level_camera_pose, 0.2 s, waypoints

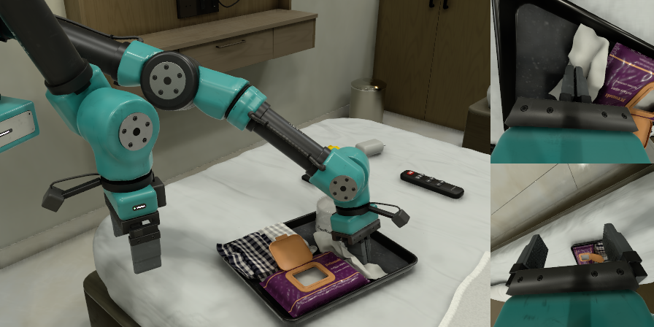R -170 435 633, 0 100 0, -47 0 88, 94. L 226 649 884, 16 97 -20, -74 -1 -67, 2. Camera 1170, -1 44 90, 100 2 0
R458609408500600500453500588094 L557662471516597480426499433002

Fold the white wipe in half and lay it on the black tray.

L556663471516597480426499433002
